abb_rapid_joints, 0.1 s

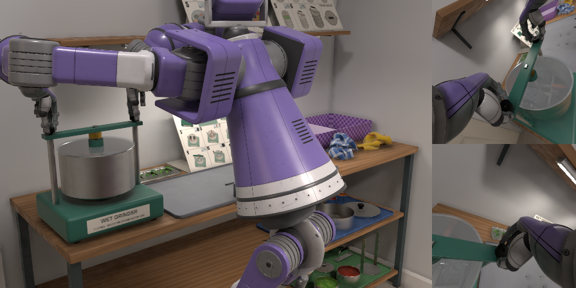R joints 125 17 -103 110 72 -99 126, 468 -24 310, -1 0 -100, 81 -58 -1, 25, tips 12 26 124, 23 66 125, 6 64 124, -10 43 56. L joints 124 62 -106 94 112 -52 -28, 529 242 311, 0 1 -100, -61 79 1, 24, tips 18 -27 124, 23 -67 125, 6 -65 125, -10 -43 56. Torso joints 480. Base. Camera -653 978 610, 60 -76 -26, -78 -62 0
T_ROB_R: MoveAbsJ [125.0,17.1,-103.5,109.5,71.7,-98.9,126.2], vmax, fine, tool0;
T_ROB_R: g_MoveTo 24.7;
T_ROB_R: Set_thumb [11.9,25.5,124.2];
T_ROB_R: Set_index [23.1,66.4,124.6];
T_ROB_R: Set_middle [5.8,64.0,124.3];
T_ROB_R: Set_ring [-10.0,42.5,55.9];
T_ROB_L: MoveAbsJ [123.6,61.8,-106.1,93.7,112.2,-52.2,-27.6], vmax, fine, tool0;
T_ROB_L: g_MoveTo 24.2;
T_ROB_L: Set_thumb [18.0,-26.9,124.2];
T_ROB_L: Set_index [23.3,-66.8,125.1];
T_ROB_L: Set_middle [6.0,-65.3,124.9];
T_ROB_L: Set_ring [-10.1,-43.2,55.5];
Set_torso [480.4];
Set_base [0.0,0.0,0.0];

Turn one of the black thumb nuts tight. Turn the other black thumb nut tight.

T_ROB_R: MoveAbsJ [127.1,9.1,-106.8,97.8,84.1,-104.6,143.4], vmax, fine, tool0;
T_ROB_R: g_MoveTo 9.7;
T_ROB_R: Set_thumb [20.4,41.0,120.7];
T_ROB_R: Set_index [22.6,63.2,123.8];
T_ROB_R: Set_middle [6.0,61.2,123.2];
T_ROB_R: Set_ring [-9.9,42.0,56.2];
T_ROB_L: MoveAbsJ [115.8,56.2,-96.4,80.3,124.6,-68.0,-58.7], vmax, fine, tool0;
T_ROB_L: g_MoveTo 8.9;
T_ROB_L: Set_thumb [14.7,-40.5,120.1];
T_ROB_L: Set_index [22.6,-60.3,123.3];
T_ROB_L: Set_middle [6.4,-59.6,122.7];
T_ROB_L: Set_ring [-10.1,-43.4,55.5];
Set_base [0.0,-0.2,0.0];
